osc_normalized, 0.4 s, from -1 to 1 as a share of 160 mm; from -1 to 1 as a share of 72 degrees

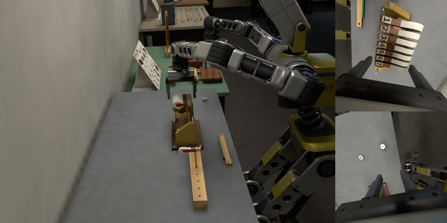R 330 -325 1002, 0 0 -100, -100 -6 0, 48. L 472 -70 956, 0 0 -100, 100 6 0, 100. Base. Camera 404 1253 1522, 9 -90 -43, -100 -7 -6

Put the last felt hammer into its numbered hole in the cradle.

[0.000, 0.000, 0.000, 0.000, 0.000, 0.000, 0.13, -0.006, 0.027, 0.255, 0.000, 0.000, 0.000, -0.81, 0.000, 0.000, 0.000]
